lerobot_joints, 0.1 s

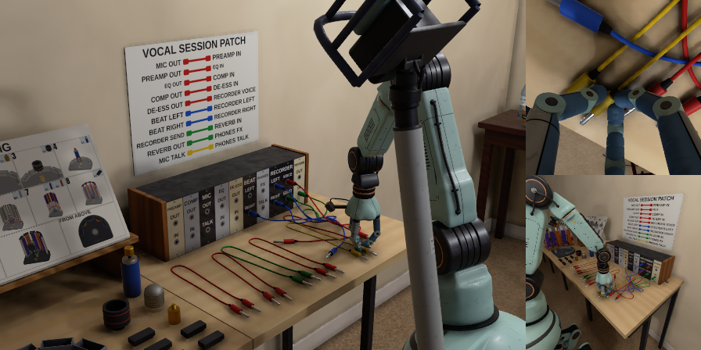R joints 23 3 131 8 35 50, 293 -130 17, -1 0 -100, 19 -98 0, 6, tips 0 -16 146, 7 6 144, -5 6 143. Torso joints 131. Base. Camera -597 1187 782, 65 -68 -33, -72 -69 0
{"j1.pos": 23.2, "j2.pos": 3.1, "j3.pos": 131.3, "j4.pos": 7.9, "j5.pos": 35.2, "j6.pos": 50.0, "grip.pos": 4, "thumb_x.pos": 0.0, "thumb_y.pos": -16.4, "thumb_z.pos": 146.0, "index_x.pos": 6.9, "index_y.pos": 5.8, "index_z.pos": 144.0, "middle_x.pos": -4.8, "middle_y.pos": 5.8, "middle_z.pos": 143.1, "t1.pos": 131.1, "forward.pos": 0.0, "left.pos": 0.0, "turn_left.pos": 0.0}

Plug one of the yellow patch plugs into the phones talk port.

{"j1.pos": 23.4, "j2.pos": 1.6, "j3.pos": 130.7, "j4.pos": 7.6, "j5.pos": 37.4, "j6.pos": 49.2, "grip.pos": 4, "thumb_x.pos": 0.0, "thumb_y.pos": 6.0, "thumb_z.pos": 133.7, "index_x.pos": -10.1, "index_y.pos": -10.1, "index_z.pos": 129.0, "middle_x.pos": 8.3, "middle_y.pos": -9.2, "middle_z.pos": 131.1, "t1.pos": 131.1, "forward.pos": 0.3, "left.pos": 0.0, "turn_left.pos": 0.0}
